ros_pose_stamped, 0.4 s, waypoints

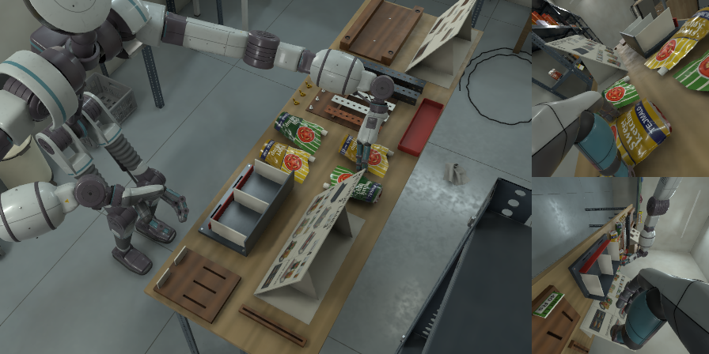R 577 -265 197, 84 -14 -52, 17 98 1, 34, tips 21 31 153, 30 85 154, 5 85 154. L 924 408 7, 14 1 -99, -13 99 -1, 119, tips 21 13 152, 30 -130 153, 6 -130 155. Base. Camera 1216 -813 1499, -30 51 -81, 87 50 -1
right_pose: {position: {x: 0.5774, y: -0.2646, z: 0.1973}, orientation: {x: 0.078, y: 0.869, z: -0.039, w: 0.486}}
right_gripper: {position: 0.0343}
right_thumb: {thumb_x: 0.0214, thumb_y: 0.0307, thumb_z: 0.1528}
right_index: {index_x: 0.0301, index_y: 0.0855, index_z: 0.1545}
right_middle: {middle_x: 0.0053, middle_y: 0.0852, middle_z: 0.1540}
left_pose: {position: {x: 0.9245, y: 0.4084, z: 0.0074}, orientation: {x: -0.066, y: 0.995, z: 0.000, w: 0.072}}
left_gripper: {position: 0.1190}
left_thumb: {thumb_x: 0.0212, thumb_y: 0.0133, thumb_z: 0.1520}
left_index: {index_x: 0.0302, index_y: -0.1302, index_z: 0.1534}
left_middle: {middle_x: 0.0060, middle_y: -0.1304, middle_z: 0.1546}
base: {forward: 0.0000, left: 0.0000, turn_left: 0.000}

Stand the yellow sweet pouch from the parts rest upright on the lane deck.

right_pose: {position: {x: 0.5775, y: -0.2654, z: 0.1966}, orientation: {x: 0.078, y: 0.869, z: -0.039, w: 0.488}}
right_thumb: {thumb_x: 0.0215, thumb_y: 0.0301, thumb_z: 0.1527}
right_index: {index_x: 0.0301, index_y: 0.0847, index_z: 0.1546}
right_middle: {middle_x: 0.0053, middle_y: 0.0845, middle_z: 0.1540}
left_pose: {position: {x: 0.9248, y: 0.4077, z: 0.0093}, orientation: {x: -0.066, y: 0.995, z: 0.001, w: 0.072}}
left_gripper: {position: 0.1170}
left_thumb: {thumb_x: 0.0212, thumb_y: 0.0063, thumb_z: 0.1530}
left_index: {index_x: 0.0302, index_y: -0.1262, index_z: 0.1544}
left_middle: {middle_x: 0.0060, middle_y: -0.1264, middle_z: 0.1546}
base: {forward: -0.0004, left: 0.0005, turn_left: 0.000}
